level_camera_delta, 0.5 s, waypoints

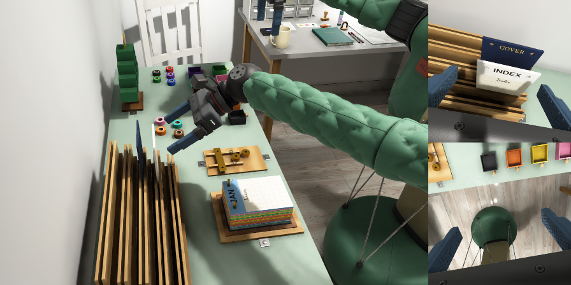R 159 371 1025, 0 100 0, -24 0 97, 110. L -95 504 669, -82 56 -14, -17 0 99, 110. Camera 684, 1 62 78, 100 -1 0

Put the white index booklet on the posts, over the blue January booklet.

R500500500500500500500 L484491511496500518500
